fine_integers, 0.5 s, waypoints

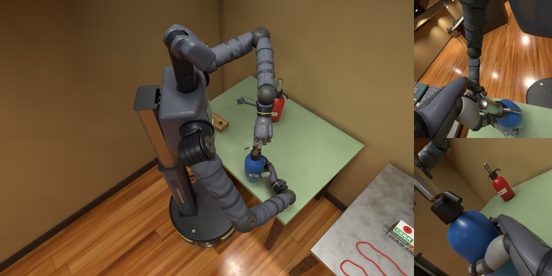R 316 -70 861, -87 47 -17, 46 88 8, 94, tips 16 -5 124, 21 108 123, 4 100 126, -13 99 122, -27 97 106. L 318 -70 1064, 0 0 -100, 23 97 0, 39, tips 15 -20 124, 24 -74 125, 6 -74 125, -10 -39 64, -21 -40 57. Base. Camera 140 -681 1933, -4 61 -79, 99 -5 -9
31637,-7016,86060,-3630,-17263,-4215,9424,1564,-521,12388,2066,10828,12311,364,9977,12608,-1257,9852,12210,-2740,9685,10618,31819,-6973,106434,3654,31185,56,3886,1495,-1977,12417,2374,-7356,12496,602,-7370,12463,-993,-3931,6394,-2139,-3972,5689,0,0,0

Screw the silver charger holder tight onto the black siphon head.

31625,-6978,86050,-3648,-17291,-4192,7933,1522,2266,12484,2116,9902,12643,391,8709,12665,-1214,9138,12266,-2768,9793,10605,31668,-6990,106381,-7512,30550,23,3894,1463,-1954,12417,2372,-7312,12494,599,-7378,12460,-993,-3981,6587,-2146,-3974,5872,-24,0,2
